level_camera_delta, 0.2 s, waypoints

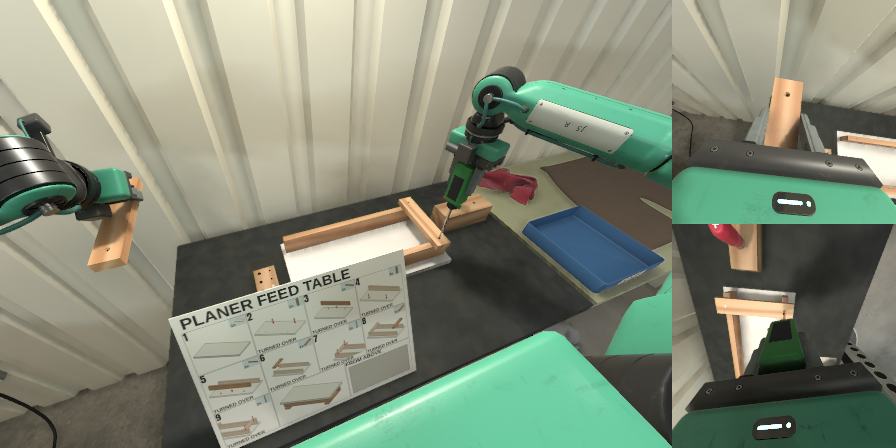R 300 377 516, 1 100 0, 57 0 -82, 42. L -412 323 394, -24 70 67, 94 0 34, 43. Base. Head -20 45. Camera 664, 0 70 71, 100 0 0

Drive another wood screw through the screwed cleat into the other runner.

R500505499500500500490 L500500500500500500490 B500500500
